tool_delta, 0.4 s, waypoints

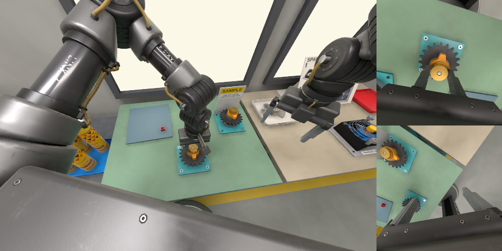R 297 330 238, 0 100 0, 79 0 -61, 110. L 21 501 259, 0 100 0, -99 0 -15, 42. Camera 1436, 0 80 60, 100 0 0

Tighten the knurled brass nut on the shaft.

R500500500 L500500498500500502519
